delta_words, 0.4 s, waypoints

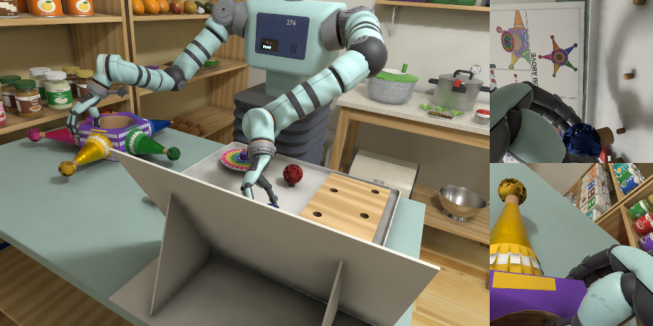R -444 393 914, 1 100 0, -77 1 -64, 36, tips 11 15 105, 18 63 105, 3 64 105. L 74 407 583, 50 75 -44, 65 0 76, 34, tips 13 -13 104, 18 -60 106, 3 -61 105. Base. Camera 470, 3 45 89, 100 -6 0

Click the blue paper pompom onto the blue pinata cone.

R left 13 away 20 cw 18 close 16t503508499i500495499m500498499 L left 9 up 67 away 16 tipaway 6 ccw 3 tipleft 8 close 15t501492499i500506498m500502499 B500500500
